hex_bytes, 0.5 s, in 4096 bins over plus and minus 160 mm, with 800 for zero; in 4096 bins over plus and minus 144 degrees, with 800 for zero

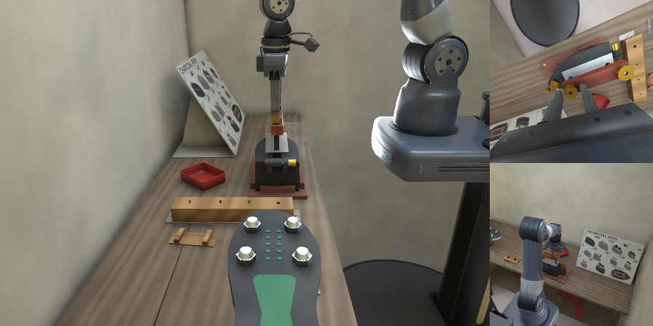R 68 222 864, -1 100 0, -15 0 -99, 35. Base. Camera 412, -1 40 92, 100 4 0

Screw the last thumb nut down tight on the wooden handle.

8007FE8007FD802B30FFB800800800
